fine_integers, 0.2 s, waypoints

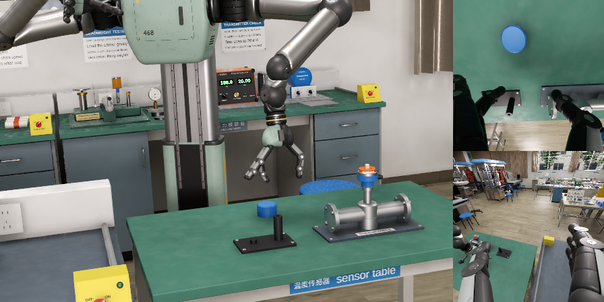R 507 -78 1427, 68 67 -29, 71 -70 7, 126, tips 0 -75 145, 23 74 147, 0 74 147, -23 74 147. L 413 417 939, 17 10 -98, -36 93 4, 78, tips 0 48 145, 23 -101 131, 0 -47 146, -23 -101 131. Base. Camera 2204 686 1437, -95 -23 -23, -22 97 -5
50740,-7751,142727,-20408,-9203,-15568,12610,0,-7532,14508,2303,7365,14673,0,7365,14673,-2303,7365,14673,41329,41744,93878,-5362,29043,1078,7771,0,4842,14468,2303,-10099,13068,0,-4698,14644,-2303,-10075,13089,0,0,0

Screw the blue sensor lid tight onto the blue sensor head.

50754,-7747,142712,-20394,-9201,-15579,12610,0,-7528,14510,2303,7360,14675,0,7360,14675,-2303,7360,14675,39600,39074,91262,-10422,28986,205,7812,0,4866,14463,2303,-10331,12841,0,-4678,14631,-2303,-10275,12931,-48,24,0
